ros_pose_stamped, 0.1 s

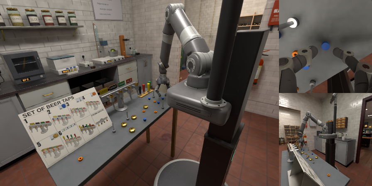R 469 -251 855, 0 0 -100, -64 -77 0, 33, tips 0 -29 176, 30 122 159, 0 27 178, -30 122 159. Base. Camera -190 668 1392, 66 -62 -42, -70 -71 -6
pose: {position: {x: 0.4688, y: -0.2506, z: 0.8548}, orientation: {x: -0.940, y: 0.342, z: 0.001, w: 0.001}}
gripper: {position: 0.0326}
thumb: {thumb_x: 0.0000, thumb_y: -0.0291, thumb_z: 0.1756}
index: {index_x: 0.0303, index_y: 0.1221, index_z: 0.1593}
middle: {middle_x: 0.0000, middle_y: 0.0268, middle_z: 0.1780}
ring: {ring_x: -0.0303, ring_y: 0.1221, ring_z: 0.1593}
base: {forward: 0.0000, left: 0.0000, turn_left: 0.000}

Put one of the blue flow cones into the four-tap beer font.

pose: {position: {x: 0.4689, y: -0.2507, z: 0.8367}, orientation: {x: -0.940, y: 0.342, z: 0.000, w: 0.001}}
gripper: {position: 0.0320}
thumb: {thumb_x: 0.0000, thumb_y: -0.0290, thumb_z: 0.1757}
index: {index_x: 0.0303, index_y: 0.1260, index_z: 0.1555}
middle: {middle_x: 0.0000, middle_y: 0.0266, middle_z: 0.1781}
ring: {ring_x: -0.0303, ring_y: 0.1260, ring_z: 0.1555}
